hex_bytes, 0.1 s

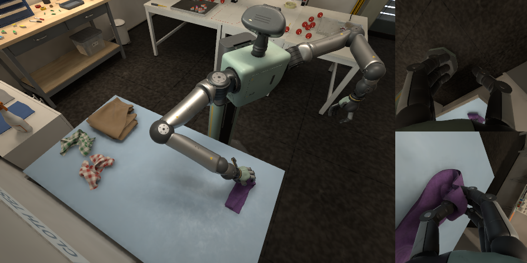R 286 970 416, 62 76 20, 72 -65 23, 9, tips 0 -14 145, 23 3 147, 0 13 147, -23 3 146. L 830 829 731, 0 100 0, 27 0 -96, 43, tips 0 31 145, 23 -30 146, 0 -30 147, -23 -30 147. Base. Camera 1824, 0 80 60, 100 0 0

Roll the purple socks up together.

8017DF82C81B8017FFFFF800800800800800800800800800800800800800800800800800800A67800800800800800800800800800800800800800800800
